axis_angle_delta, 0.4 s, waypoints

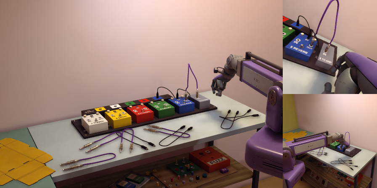R 556 -347 117, 5 18 -98, 79 -60 -7, 10, tips 17 28 104, 17 68 106, 6 36 87, -8 31 79, -18 32 70. Base. Camera -338 1301 797, 61 -72 -34, -77 -64 -2

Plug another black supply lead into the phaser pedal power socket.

position: -2.0 -1.9 -1.6; rotation: 0.24 0.11 -0.96 26.8; gripper: 0.9; thumb: 0.0 0.0 -0.1; index: 0.0 0.0 -0.1; middle: 0.0 0.0 0.0; ring: 0.0 -0.1 -0.2; little: 0.0 0.0 0.1
base: 0.0 0.0 0.0
